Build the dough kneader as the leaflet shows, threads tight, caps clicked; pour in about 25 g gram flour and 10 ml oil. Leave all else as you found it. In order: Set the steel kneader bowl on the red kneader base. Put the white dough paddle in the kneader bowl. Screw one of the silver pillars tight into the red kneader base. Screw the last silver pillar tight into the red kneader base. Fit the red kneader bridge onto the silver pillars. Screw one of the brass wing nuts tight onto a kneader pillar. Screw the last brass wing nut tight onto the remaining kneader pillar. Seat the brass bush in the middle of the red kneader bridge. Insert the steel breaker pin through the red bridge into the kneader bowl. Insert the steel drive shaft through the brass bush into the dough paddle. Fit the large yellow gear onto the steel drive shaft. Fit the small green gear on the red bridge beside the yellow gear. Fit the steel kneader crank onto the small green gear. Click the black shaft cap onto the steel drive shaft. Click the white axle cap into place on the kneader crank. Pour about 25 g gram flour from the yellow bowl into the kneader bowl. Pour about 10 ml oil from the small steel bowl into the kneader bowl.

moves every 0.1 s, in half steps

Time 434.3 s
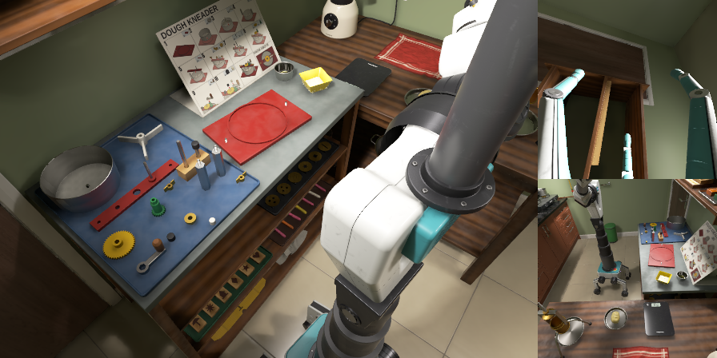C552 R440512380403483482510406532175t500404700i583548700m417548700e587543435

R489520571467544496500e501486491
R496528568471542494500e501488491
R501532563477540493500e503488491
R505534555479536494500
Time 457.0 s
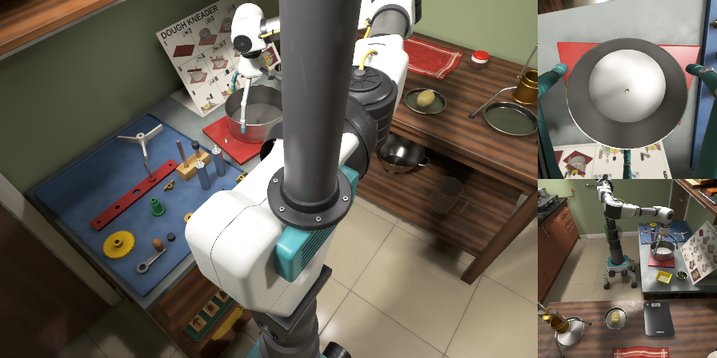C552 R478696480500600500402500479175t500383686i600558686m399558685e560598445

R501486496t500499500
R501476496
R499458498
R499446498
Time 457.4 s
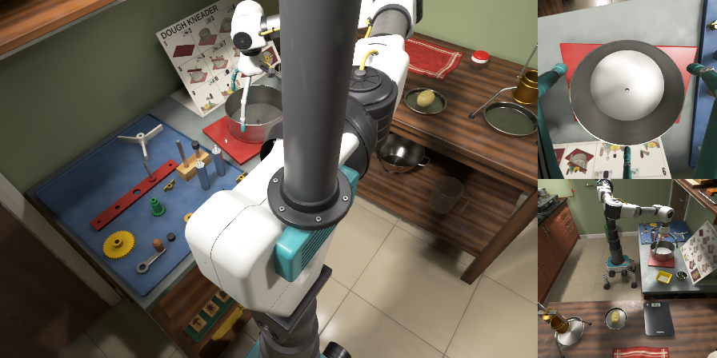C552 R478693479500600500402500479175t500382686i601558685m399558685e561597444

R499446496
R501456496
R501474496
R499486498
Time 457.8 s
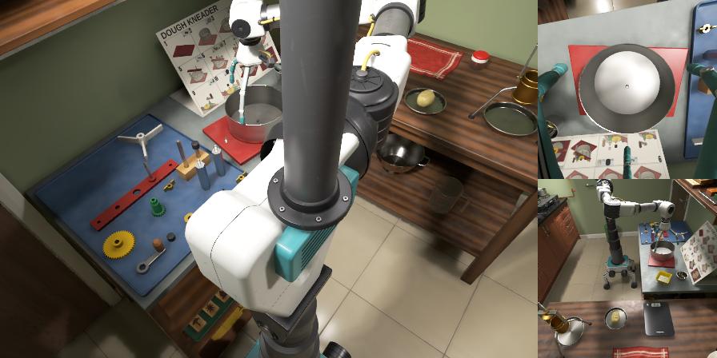C552 R478685479500600500402500479175t500382686i601558685m399558685e562596444

hold
hold
hold
R487492493500502500500t500502501i498499502m502499503
R472488490500504500500t500508505i493496507m507496507e480494509
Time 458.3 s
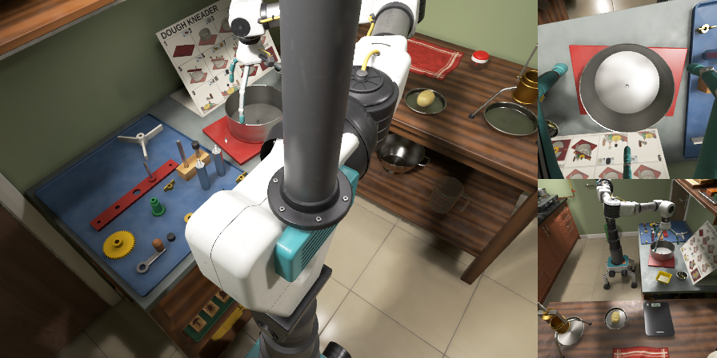C552 R478685479500600500402500479175t500383686i601558686m399558685e561596444

R452484488500506500500t500511508i490494509m510494509e461488516
R439484486500506500500t500512509i489494509m511494509e449488518
R430484484502508499500t500512508i489494508m511494508e447496517
R428486483502508499500t500513505i489494505m511494505e443496518
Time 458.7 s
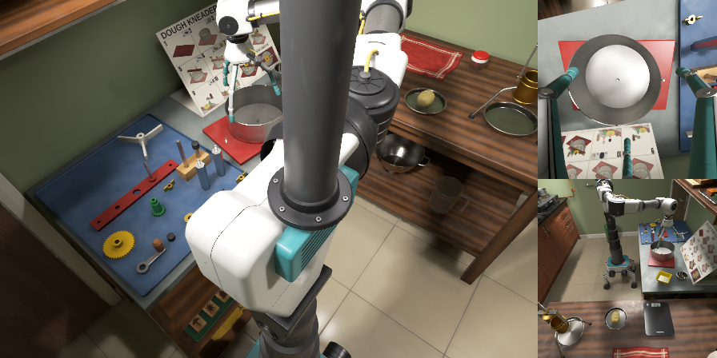C552 R469683478500600500402500482175t500398697i588551697m412551697e554594447

R428488483500508500500t500514503i488493503m511493503
R428490483500508500500t500510501i490494501m509495501
R428492483500508500500t500510500i490494500m509495500
R428494483501508502500t500511500i490494500m510494500
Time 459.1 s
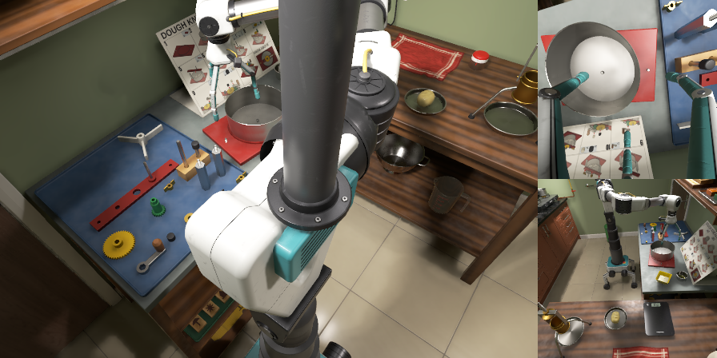C552 R457682476501600500401501487158t500414700i573542700m426543700e543594450

R428498483501508502500t500511500i490494500m510494500
R428500483501508502500t500512500i490494500m510494500
R428504483500508500500t500511500i490494500m510494500
R428506483500508500500t500511500i490494500m510494500
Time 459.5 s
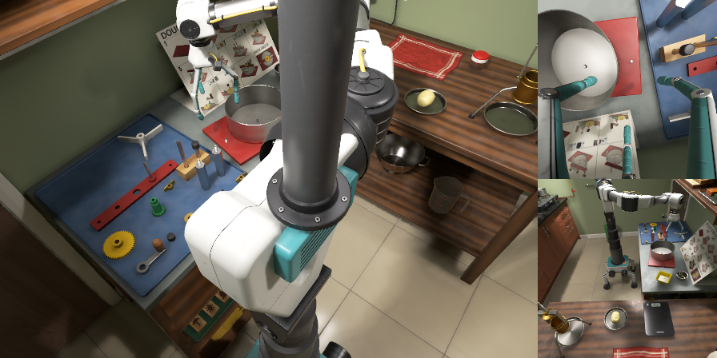C552 R444682473500600500400500492125t500431700i559534700m440535700e532594451

R428506485500508500500t500512500i490494500m510494500
R428506485500508500500t500512500i490494500m511494500
R430506484500508500500t500512500i490494500m511494500
R429508482501508502500t500512500i490494500m511494500
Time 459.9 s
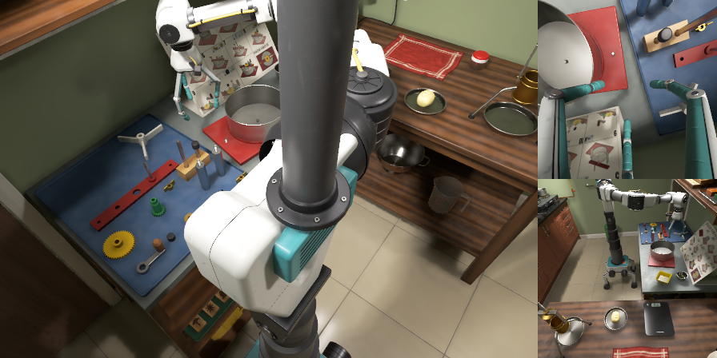C552 R432683471501600499400501496094t500447700i546526700m453527699e521595451

R428508483503508501500t500512500i490494500m510494500
R428506483503508501500t500512500i490494500m510494500e428500491
R428506483500508500500t500512500i489494500m510494500e425502488
R428506483500508500500t500511500i489494500m510494500
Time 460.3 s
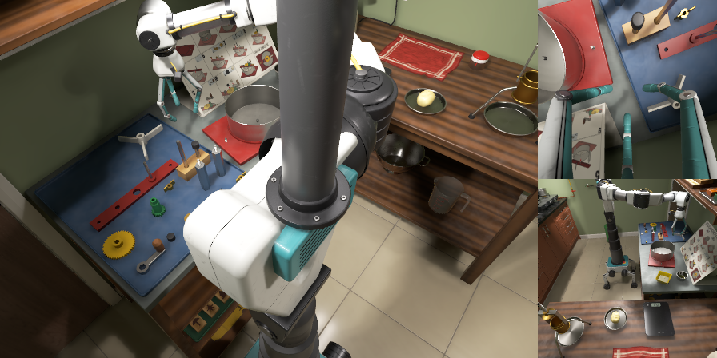C552 R420685469500600500400500501062t500463700i533519700m467519700e509595450

R429508482500508500500t500504499i495498499m504498499
R429508482501508502500t500511498i487493497m513493497
R428506483501510502500t500502500i498499500m503499500
R428506483501510502500t500506499i492495499m508496499
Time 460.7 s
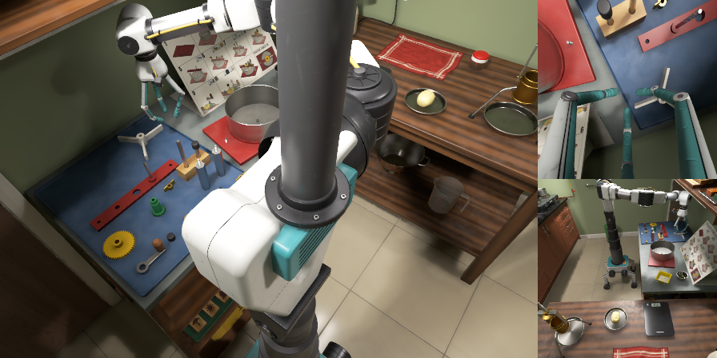C552 R408687467500600499400500506038t500474699i521512698m478513698e497597447

R428508483502508499500t500496501i504502502m496502502
R430508484502508499500t500497501i504502501
R430508484502508499500m496502501
R430506484501508502500
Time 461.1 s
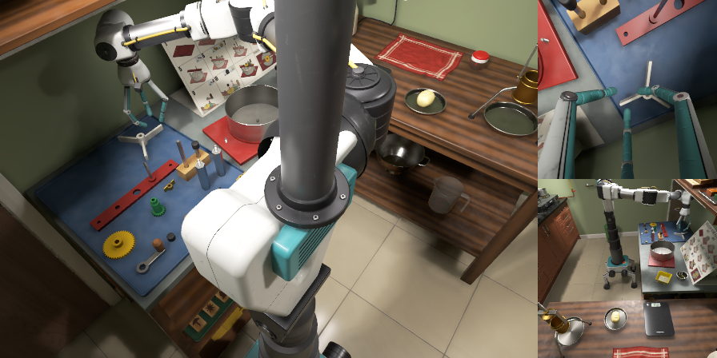C552 R396689465501600499401501511045t500471700i525514700m475515700e484599442

R430510484501508502500
R436518484501508502500
R452528488
R472534492e456520472
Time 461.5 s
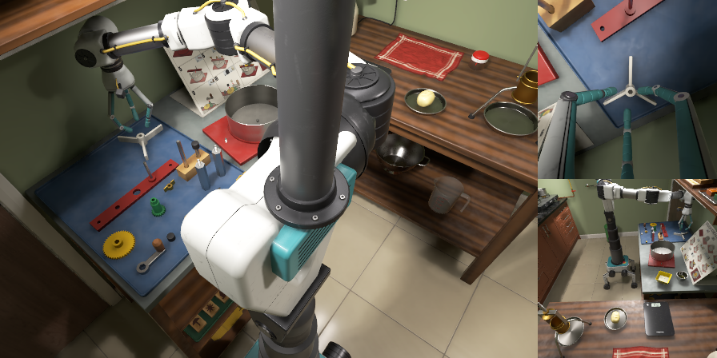C552 R386691463500600499401500515046t500471700i525515700m475515699e472603435

R488526495
hold
hold
hold
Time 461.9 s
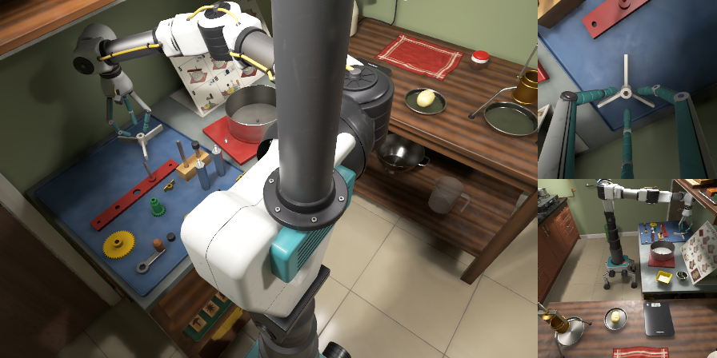C552 R383695462500600499401500516046t500471700i525515700m475515699e470604434

R501498497
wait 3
R503508497
R503520497
R506538498
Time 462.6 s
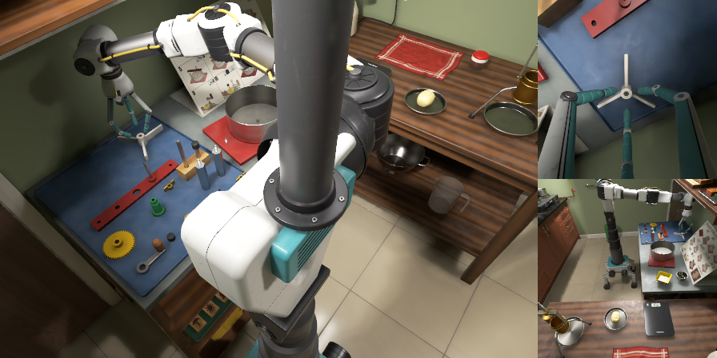C552 R383696462500600500401500516046t500471700i525515700m475515699e470605434

R504548499
R504546499
R501536497
R501520497
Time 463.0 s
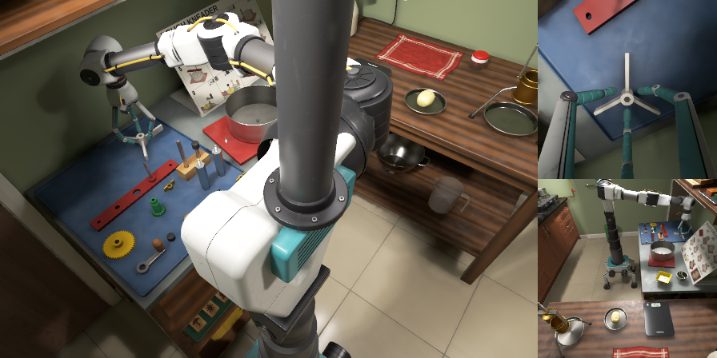C552 R384705463500600499401500516046t500471700i525515700m475515699e468609432

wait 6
R503498497
hold
hold
hold
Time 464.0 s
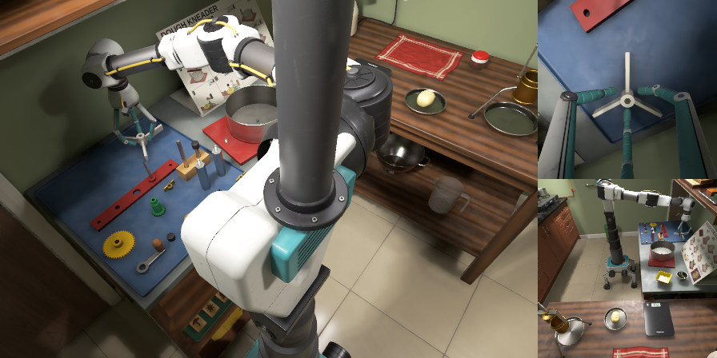C552 R384706463500600500401500516046t500471700i525515700m475515699e468610432

Rt500503500i497498500m502499500
Rt500509500i493496500m507496500
Rt500512500i489494500m510494500
Rt500512500i489494500m510494500
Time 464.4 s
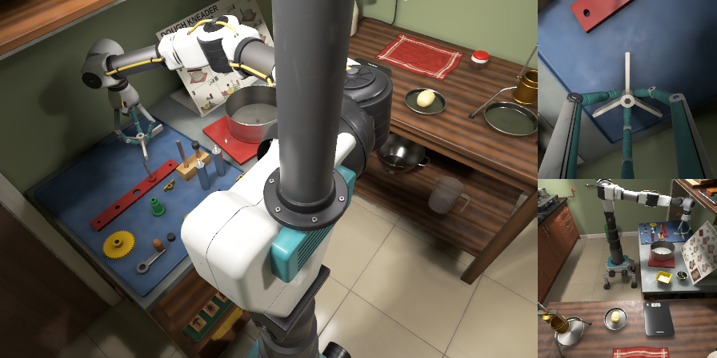C552 R384706463500600499401500516025t500482700i516509700m483510700e468610432

Rt500502499i498499499m502499499
Rt500507498i492495497m508495497
Rt500513495i484490493m516490493
Rt500519494i477487491m523487491
Rt500518493i478487490
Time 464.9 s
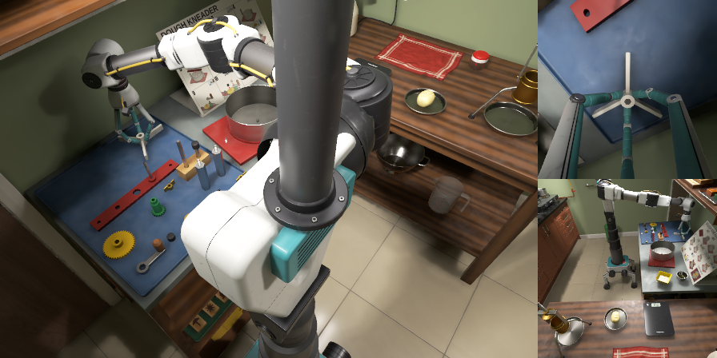C552 R384706463500600499401500516018t500486698i513508699m486508698e468610432

hold
R503494495t500517494i478486490m522487491
R503482497
R508464498
R523440501
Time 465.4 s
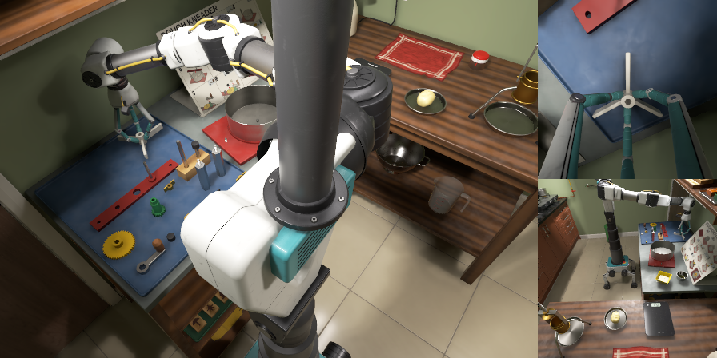C552 R384705463500600500401500516018t500486698i513508699m486509699e469609433

R545422505i477486490m523486490e560452544
R573410511e585444557
R595408514t500518493i476485489m524485489e609444560
R612416517500500500500i475485489e623454558
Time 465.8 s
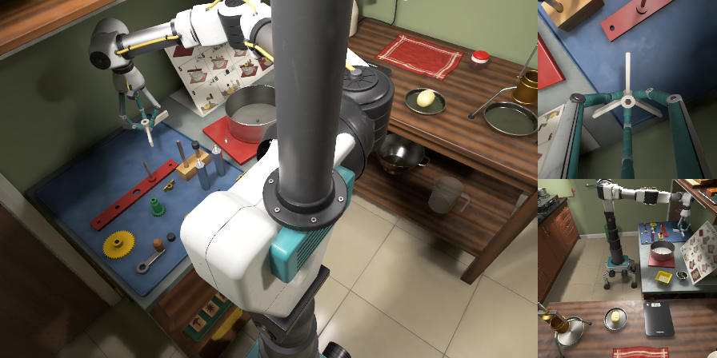C552 R394691465500600500401500516017t500486698i513508699m486508698e483600442

R623430518e627460550
R632448521
R637462522
R639476521498500501500
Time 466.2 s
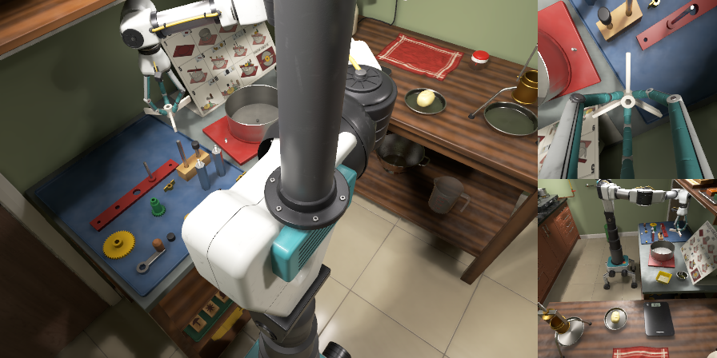C552 R415682469499600500401499516017t500486698i513508699m486508698e505594449

R641480521
R641482521
R641484523500500500500
R641484523e632492492
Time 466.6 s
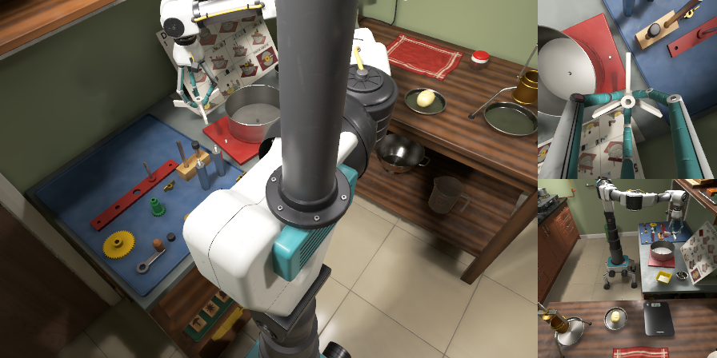C552 R439679473498600500401498516017t500486698i513508699m486508698e529594451

R641484523
R641482521
R638482519
R627486519500500500500
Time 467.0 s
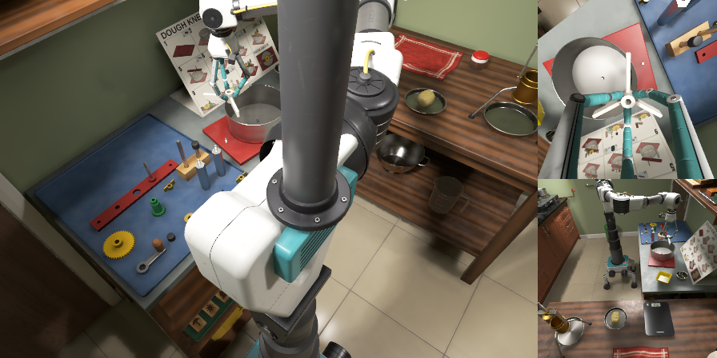C552 R462677477498600500401498516017t500486698i513508699m486508698e551593448

R612492517
R579506511
R546516506t500517494m525486489
R519520500
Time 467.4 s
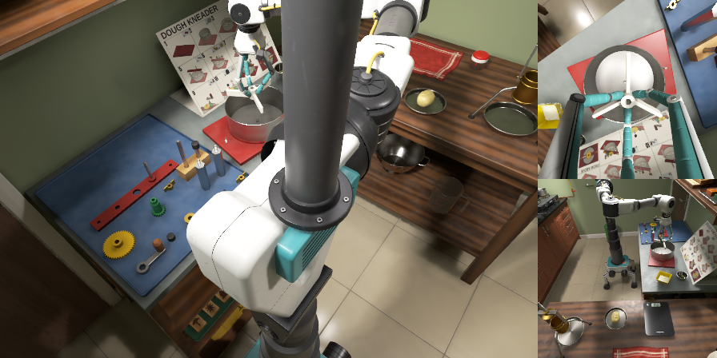C552 R477677480497600500401497516017t500486698i513508699m486508698e563595443

R506514498
R501508496
hold
R499500496
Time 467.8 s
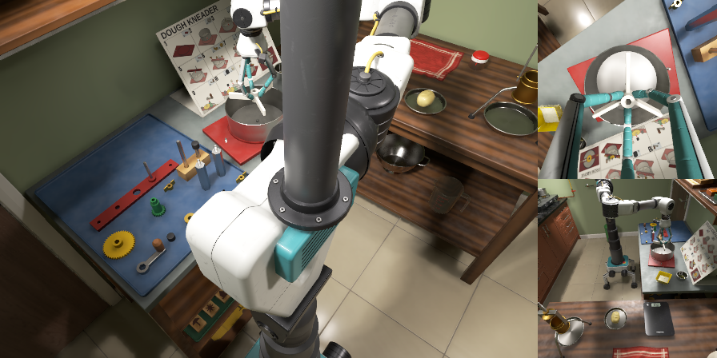C552 R478680480498600500401498516017t500486698i513508699m486509698e564595443

hold
R501498497
R501498497
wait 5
R499496496
hold
hold
R499508496
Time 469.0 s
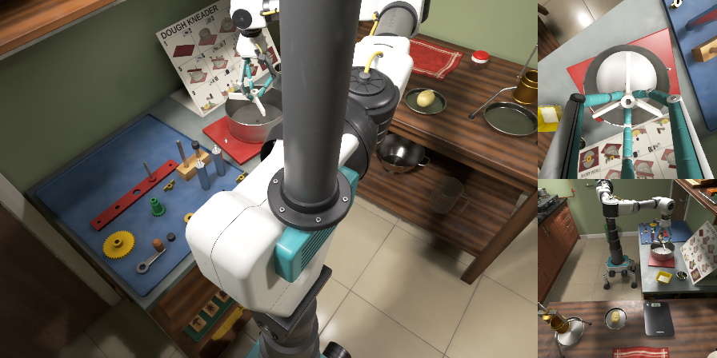C552 R478680480498600500401498516017t500486698i513508699m486509698e564595443

R499522496
R501546496
R501564496501500502500
R503578495499500503500
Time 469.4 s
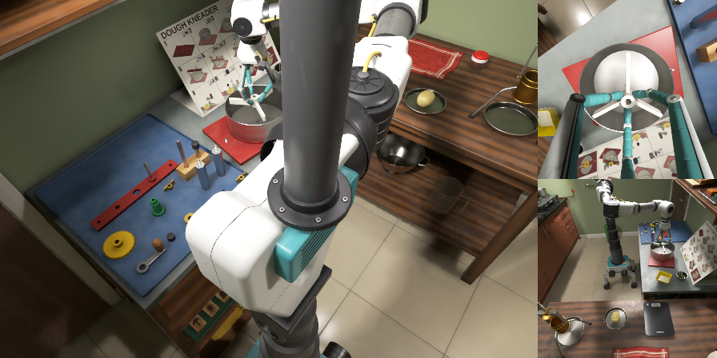C552 R478687480498600500401498516017t500486698i513508699m486509698e563596444

R503582497e490512503
R503568497e490510503
R501552496501500502500e492506502
R499534496e494506502
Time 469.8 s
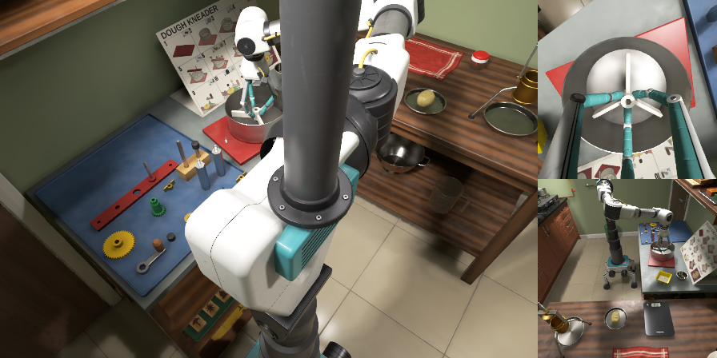C552 R478698479497600499401497516017t500486698i513508699m486509698e561598444

R501522496e496506501
R501512497e498504501
Re498502501
hold
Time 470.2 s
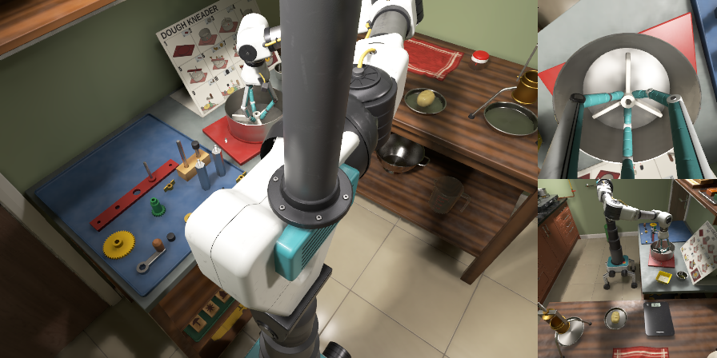C552 R478702479496600499401496516017t500486698i513508699m486509698e560599444

Ri474486488
hold
R499498496
hold
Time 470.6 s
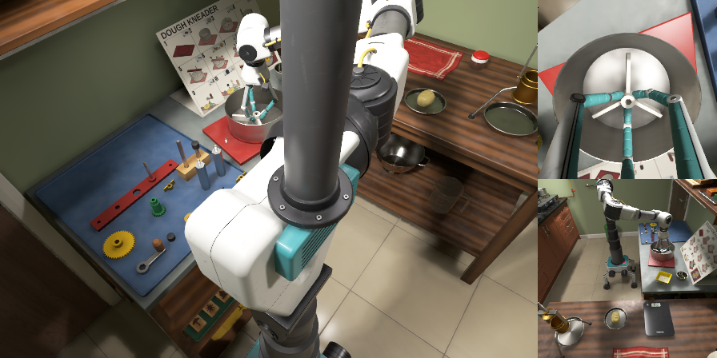C552 R478702479496600500401496516017t500486698i513509699m486509698e560599444

hold
Rt500508497i487492495m513493495
Rt500501500i500500501m501500500
Rt500499500i501501500m499501500
Rt500499500i501501500m499501500
Rt500498500i501501500m499501500
Rt500498500i502501500m498501500
Rt500492500i507503500m494503500
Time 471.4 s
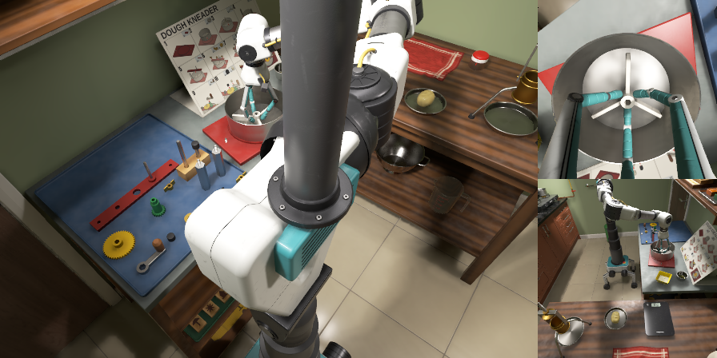C552 R478703479496600499401496516024t500483699i515510699m483510699e560599444

Rt500492500i507503500
Rt500494501
Ri502501500
R501492497
R501482497
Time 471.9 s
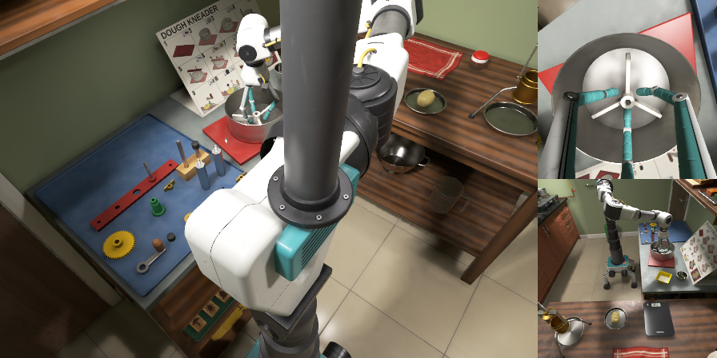C552 R478702479496600500401496516039t500474699i522513699m478513699e560599444

R501460497499500498500
R499434498501500496500
R499412496
R497402497501500496500
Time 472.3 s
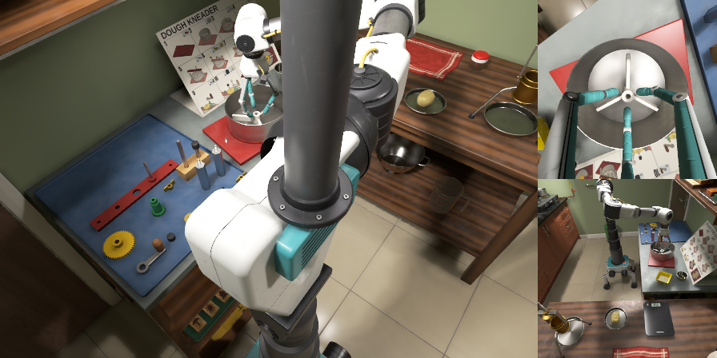C552 R478694480498600500401498516039t500474699i522513699m478513699e562597444

R499410496501500496500
R499430498
R501456497
R501478497499500498500
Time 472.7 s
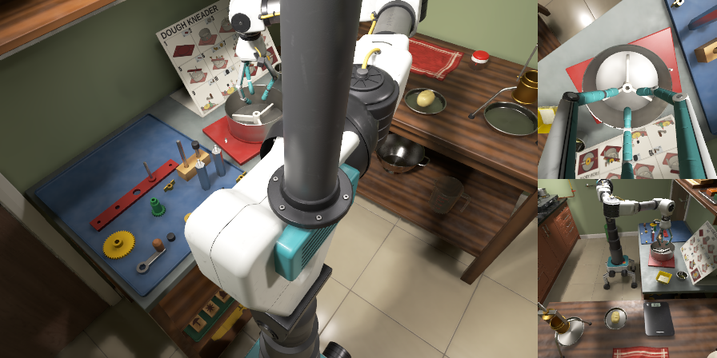C552 R478682480499600500401499516039t500474699i522513699m478513699e562595444

hold
hold
hold
B497498500
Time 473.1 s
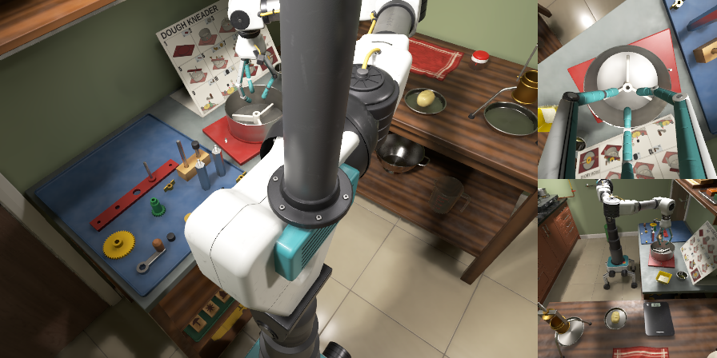C552 R478681480500600500401500516039t500474699i522513699m478513699e562595444

B488489498
B477477496
B467467494
B464464493
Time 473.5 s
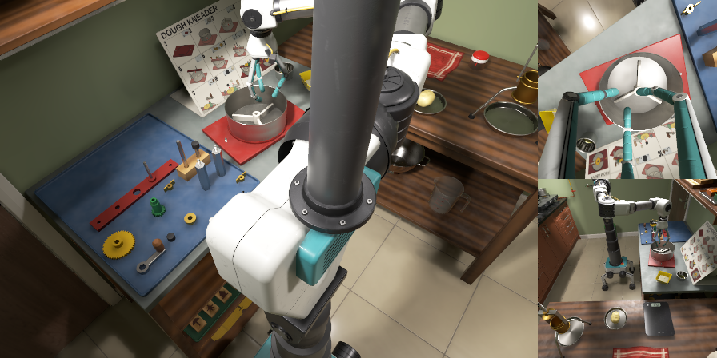C552 R490680480500600500401500516039t500474699i522513699m478513699e575595444

B466466493
B474474495
B485487498
hold
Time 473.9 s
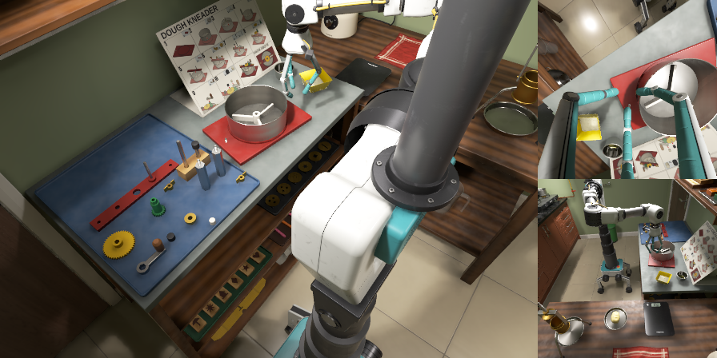C552 R510682484499600499402499518039t500474699i522513699m478513699e592595445

hold
hold
hold
hold
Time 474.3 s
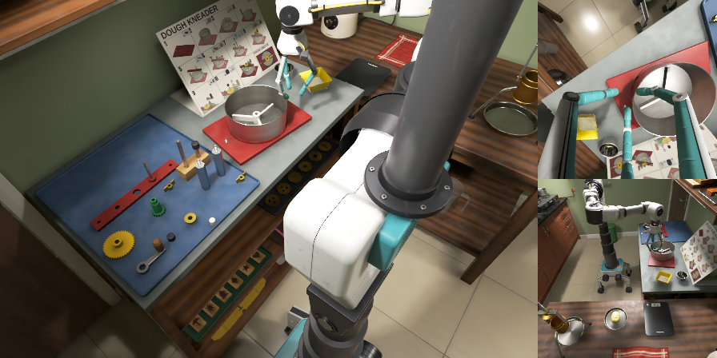C552 R507680481500600500402500518039t500474699i522513699m478513699e591595445

hold
hold
hold
hold
